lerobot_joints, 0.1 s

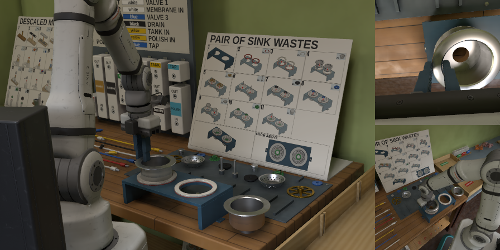R joints 2 10 131 0 39 21, 429 -12 121, 1 0 -100, -40 -92 -1, 18. Torso joints 512. Camera -828 -525 618, 92 27 -29, 27 -96 -5
{"j1.pos": 2.0, "j2.pos": 9.6, "j3.pos": 131.1, "j4.pos": 0.2, "j5.pos": 38.9, "j6.pos": 21.4, "grip.pos": 16, "t1.pos": 511.8}

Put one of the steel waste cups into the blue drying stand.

{"j1.pos": 1.9, "j2.pos": 10.2, "j3.pos": 131.3, "j4.pos": 0.0, "j5.pos": 38.1, "j6.pos": 21.6, "grip.pos": 0, "t1.pos": 511.9}
